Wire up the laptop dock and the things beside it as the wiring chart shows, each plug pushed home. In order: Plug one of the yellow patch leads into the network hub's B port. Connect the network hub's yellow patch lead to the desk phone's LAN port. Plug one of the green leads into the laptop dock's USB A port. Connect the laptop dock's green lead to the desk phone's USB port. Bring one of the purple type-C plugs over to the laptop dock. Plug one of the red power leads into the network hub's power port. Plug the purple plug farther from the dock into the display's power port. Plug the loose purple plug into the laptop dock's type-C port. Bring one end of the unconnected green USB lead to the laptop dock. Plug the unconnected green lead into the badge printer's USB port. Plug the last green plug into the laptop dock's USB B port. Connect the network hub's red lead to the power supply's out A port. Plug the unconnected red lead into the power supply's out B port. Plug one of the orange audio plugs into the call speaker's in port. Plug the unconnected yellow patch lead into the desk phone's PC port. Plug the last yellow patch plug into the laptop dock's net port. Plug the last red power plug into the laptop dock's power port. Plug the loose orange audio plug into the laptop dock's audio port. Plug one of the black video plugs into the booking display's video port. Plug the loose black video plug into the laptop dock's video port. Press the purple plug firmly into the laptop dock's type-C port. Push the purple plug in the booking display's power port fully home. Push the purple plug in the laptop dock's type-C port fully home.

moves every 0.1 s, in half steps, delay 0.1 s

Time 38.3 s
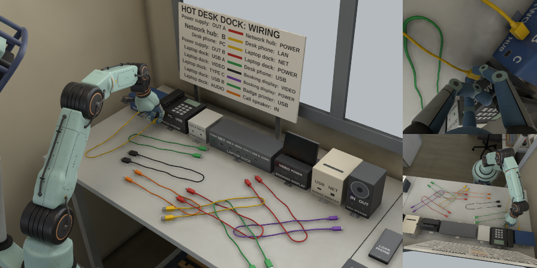C535 R435782674513597519563477574021t500528602i514505647m489505647e396699584

hold
hold
R501500502
R504498502503500501500
R505500504
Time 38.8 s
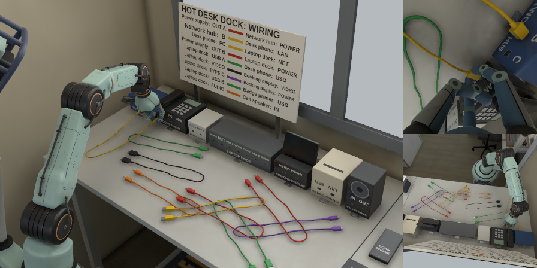C535 R435782674513597519563477574021t500529602i514505647m489505647e396699584

R505500504500500500500
R503500505
R503500505
R505500504
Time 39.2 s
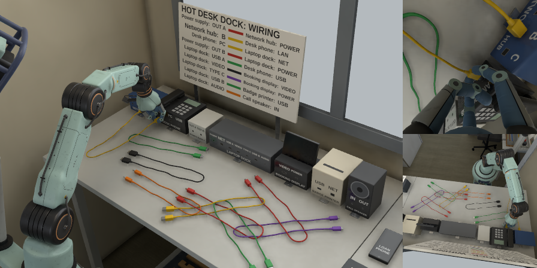C535 R436782675513597520563476574021t500528602i514505647m489505647e396700585

R506500506
R506500506
R506500506
R499500498
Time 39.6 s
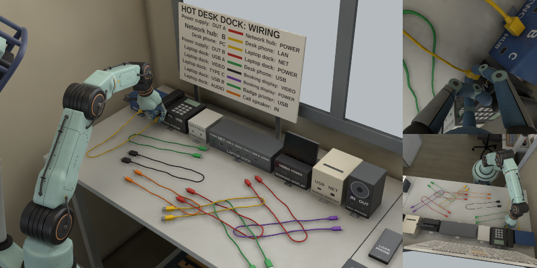C535 R437782676513597520563476574020t500529602i514504647m489504646e397701586

hold
hold
hold
hold
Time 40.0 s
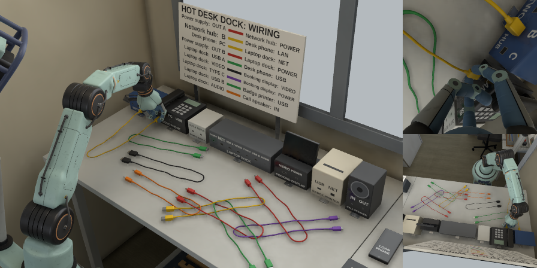C535 R436782676513597520563476574020t500528602i515504647m489504646e397701585

hold
R501502502
R505502504
R507502508
R507502508
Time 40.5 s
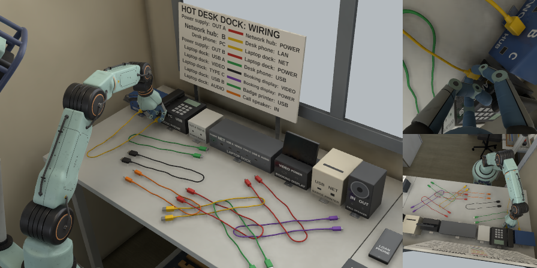C535 R437782676513597520563476574020t500529602i515503647m489503646e397701586

R506502506500498500500
R506502503500492500500
R506502503500490500500
R506500503
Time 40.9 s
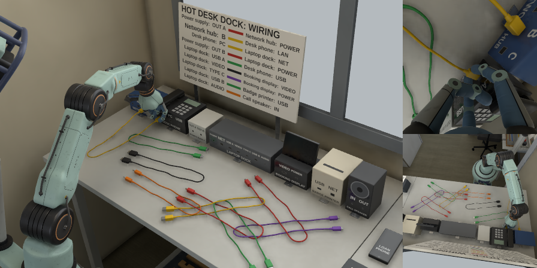C535 R437782677512597520560477576020t500529602i515503647m490502646e397702587

R505502504500506500500
R501502506500518500500
R500502507500518500500
hold
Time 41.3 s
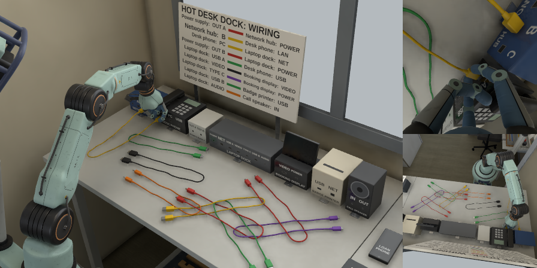C535 R437782678513597519565477572020t500528602i515502646m490502645e397703587

R503502505502500499500
R505502504502492499500
R505500501500492500500
R505500501500496500500
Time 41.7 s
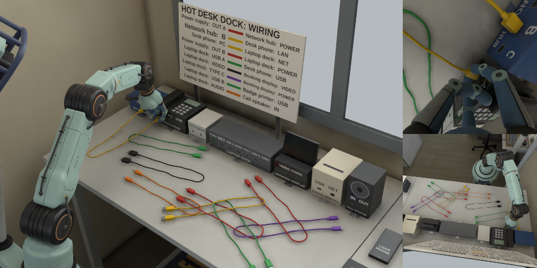C535 R438782678513597520564476573020t500529602i515502646m490501645e397703587

hold
hold
R501502502
R500500500
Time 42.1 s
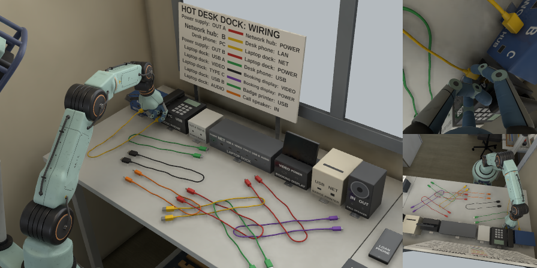C535 R438782678513597520563477574020t500528602i515502646m490501645e397703587

R499500498
hold
hold
hold
Ri508505500m489506499
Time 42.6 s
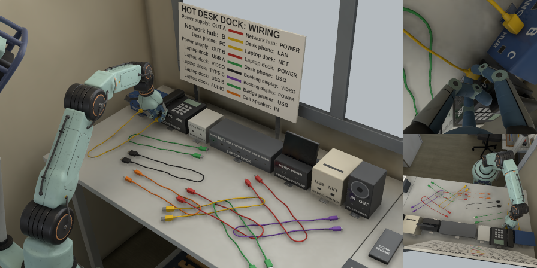C535 R437782677513597520563476574020t500529602i515503647m490502646e397702586

Ri512507499
Ri512507499m489506498
Ri506504500m492506500
R499500498i497501501m499503502
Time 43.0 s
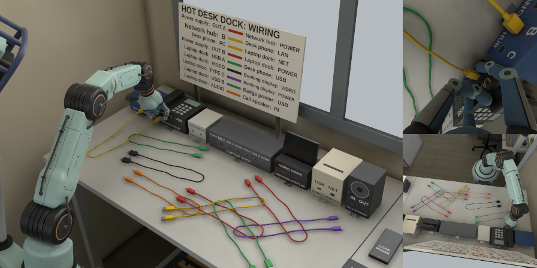C535 R437782677513597520563476574035t500528602i525509646m480508644e397702587

Ri494500501m502501503
Ri494500501m504500502
Ri496500500
hold
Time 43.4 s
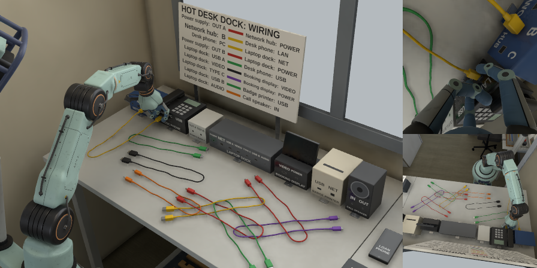C535 R437782677513597520563476574033t500528602i520510647m481510647e397702586

hold
R492500493501502497500
R482502485501502495500
R479502484501502495500
R484500488501502495500
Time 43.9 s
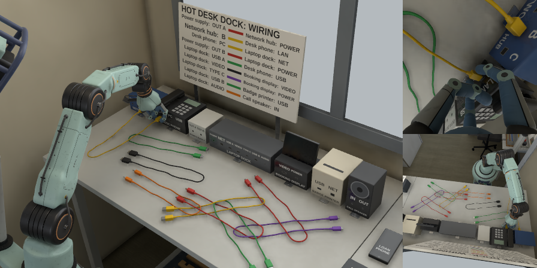C535 R435782676515597520563475573031t500529602i519510647m482510647e396700585

R492502493
hold
R500500500
hold
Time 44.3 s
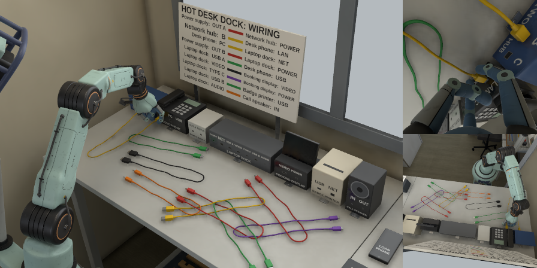C535 R433783674518596521563473572031t500529602i519510647m482510647e394698583

Ri491496500m508495500
Ri488494500m510495500
hold
hold
